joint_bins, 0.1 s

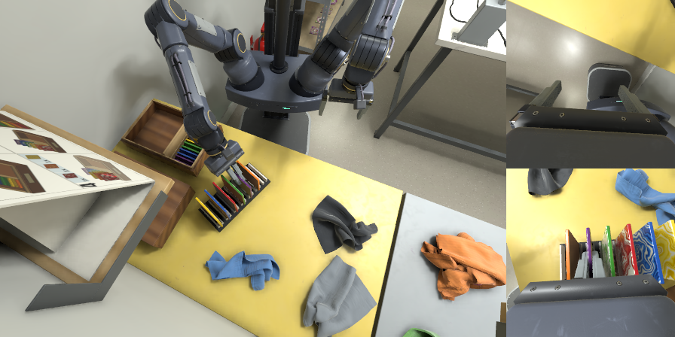R joints 4 39 21 81 -12 40 -40, 611 -62 92, 34 46 -82, 81 -58 0, 7. L joints -22 2 -12 104 -20 78 15, 370 231 172, 0 0 -100, 0 -100 0, 110. Torso joints 369. Base. Camera 884 55 801, -41 -10 -91, -16 99 -4

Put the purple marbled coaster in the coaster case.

127 127 128 127 128 130 129 9 128 128 128 128 128 128 128 255 128 128 128 128
